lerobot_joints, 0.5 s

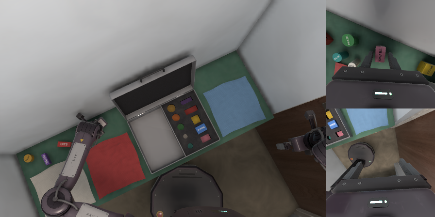R joints -6 132 18 120 -73 40 121, 388 -327 1134, 0 0 -100, 26 -97 0, 110. L joints 93 75 -120 89 -54 -12 148, 466 509 833, 18 18 -97, 70 -71 0, 44. Torso joints 749. Base. Camera 335 175 2110, 18 0 -98, 2 -100 0
{"right_j1.pos": -6.1, "right_j2.pos": 132.1, "right_j3.pos": 18.4, "right_j4.pos": 120.3, "right_j5.pos": -73.0, "right_j6.pos": 40.0, "right_j7.pos": 121.0, "right_grip.pos": 100, "left_j1.pos": 92.7, "left_j2.pos": 75.2, "left_j3.pos": -120.4, "left_j4.pos": 89.0, "left_j5.pos": -54.1, "left_j6.pos": -11.6, "left_j7.pos": 147.7, "left_grip.pos": 40, "t1.pos": 748.6, "forward.pos": 0.0, "left.pos": 0.0, "turn_left.pos": 0.0}

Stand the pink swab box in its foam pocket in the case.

{"right_j1.pos": -6.1, "right_j2.pos": 132.1, "right_j3.pos": 18.4, "right_j4.pos": 120.3, "right_j5.pos": -73.0, "right_j6.pos": 40.0, "right_j7.pos": 121.0, "right_grip.pos": 100, "left_j1.pos": 92.6, "left_j2.pos": 75.1, "left_j3.pos": -120.3, "left_j4.pos": 88.9, "left_j5.pos": -54.3, "left_j6.pos": -11.6, "left_j7.pos": 148.3, "left_grip.pos": 36, "t1.pos": 748.6, "forward.pos": -0.1, "left.pos": -0.1, "turn_left.pos": 0.0}
